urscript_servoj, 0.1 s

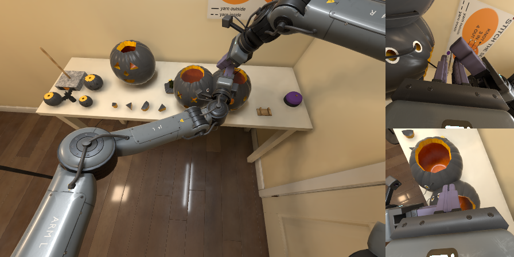R joints 122 40 -124 82 -47 25 -99, 666 -238 235, 38 35 -85, 84 -52 16, 2. L joints 85 -7 -111 71 22 -47 5, 641 -267 227, 84 -54 3, 2 9 100, 16. Torso joints 441. Base. Camera 222 -15 635, 45 -11 -89, -24 -97 0
servoj([2.1332, 0.7036, -2.1668, 1.4372, -0.8158, 0.4284, -1.7223]) # right
rq_move(249) # right
servoj([1.4755, -0.1256, -1.9405, 1.2369, 0.3872, -0.8145, 0.0899]) # left
rq_move(212) # left
set_torso([0.441])
set_base([0.000, 0.000, 0.0000])

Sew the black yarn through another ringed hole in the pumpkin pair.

rq_move(254) # right
rq_move(255) # left
set_base([0.000, 0.000, 0.0001])
